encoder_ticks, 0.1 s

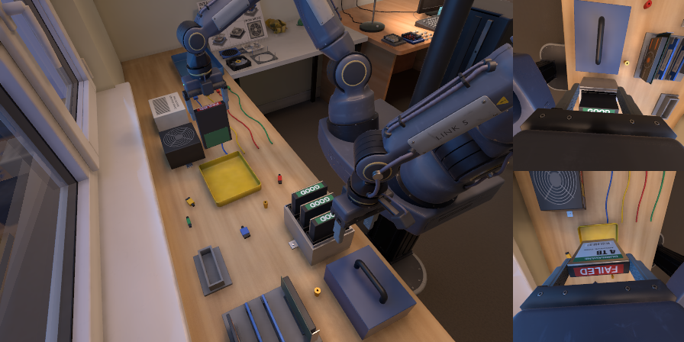R joints 21 24 15 91 -28 67 -88, 473 -333 268, 0 0 -100, -100 -4 0, 101. L joints -4 13 5 134 -33 41 -55, 307 190 194, 0 0 -100, 100 0 0, 70. Torso joints 551. Base. Camera 603 446 751, -22 -67 -71, -91 40 -9
2284,2316,2214,3080,1726,2805,1042,101,2008,2198,2106,3569,1676,2513,1423,70,551,0,0,2048

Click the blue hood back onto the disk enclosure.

2284,2315,2215,3078,1727,2807,1042,91,2097,2196,2054,3580,1642,2461,1321,47,551,0,0,2048
